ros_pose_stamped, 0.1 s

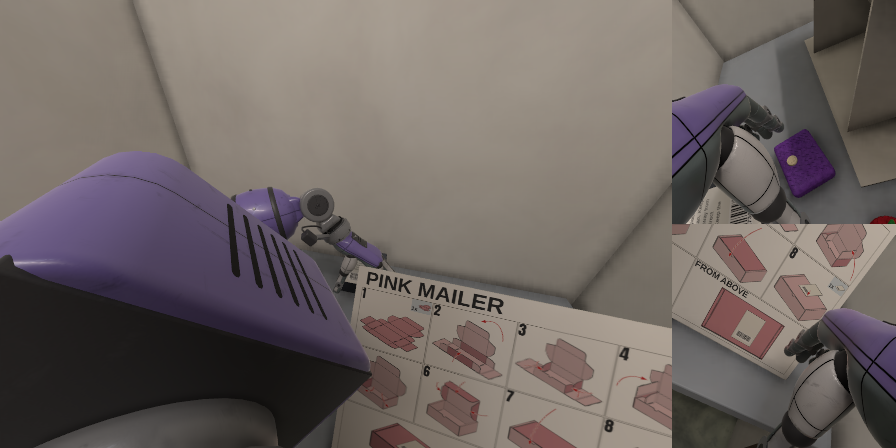R 398 -125 117, -2 -1 -100, 71 71 -2, 96, tips 15 -12 123, 21 104 125, 4 107 125, -13 107 122. L 342 380 101, -6 -15 -99, -86 50 -3, 96, tips 15 12 123, 21 -104 125, 4 -106 126, -12 -107 122. Base. Head 66 31. Camera 141 82 494, 35 78 -52, 91 -41 0
right_pose: {position: {x: 0.3983, y: -0.1253, z: 0.1167}, orientation: {x: -0.383, y: -0.924, z: 0.006, w: 0.006}}
right_gripper: {position: 0.0960}
right_thumb: {thumb_x: 0.0152, thumb_y: -0.0120, thumb_z: 0.1230}
right_index: {index_x: 0.0209, index_y: 0.1043, index_z: 0.1247}
right_middle: {middle_x: 0.0037, middle_y: 0.1067, middle_z: 0.1253}
right_ring: {ring_x: -0.0129, ring_y: 0.1068, ring_z: 0.1220}
left_pose: {position: {x: 0.3424, y: 0.3804, z: 0.1011}, orientation: {x: 0.496, y: -0.864, z: 0.052, w: 0.063}}
left_gripper: {position: 0.0960}
left_thumb: {thumb_x: 0.0147, thumb_y: 0.0122, thumb_z: 0.1229}
left_index: {index_x: 0.0210, index_y: -0.1039, index_z: 0.1248}
left_middle: {middle_x: 0.0040, middle_y: -0.1061, middle_z: 0.1255}
left_ring: {ring_x: -0.0123, ring_y: -0.1071, ring_z: 0.1219}
base: {forward: 0.0000, left: 0.0000, turn_left: 0.000}
head: {pan: 1.149, tilt: 0.548}

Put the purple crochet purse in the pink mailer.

right_pose: {position: {x: 0.3980, y: -0.1254, z: 0.1168}, orientation: {x: -0.383, y: -0.924, z: 0.006, w: 0.006}}
right_thumb: {thumb_x: 0.0155, thumb_y: -0.0119, thumb_z: 0.1237}
right_index: {index_x: 0.0209, index_y: 0.1055, index_z: 0.1246}
right_middle: {middle_x: 0.0037, middle_y: 0.1068, middle_z: 0.1249}
right_ring: {ring_x: -0.0128, ring_y: 0.1068, ring_z: 0.1220}
left_pose: {position: {x: 0.3744, y: 0.3605, z: 0.0811}, orientation: {x: 0.522, y: -0.849, z: 0.057, w: 0.059}}
left_thumb: {thumb_x: 0.0148, thumb_y: 0.0123, thumb_z: 0.1233}
left_index: {index_x: 0.0210, index_y: -0.1055, index_z: 0.1246}
left_middle: {middle_x: 0.0040, middle_y: -0.1063, middle_z: 0.1255}
base: {forward: -0.0002, left: -0.0001, turn_left: 0.000}
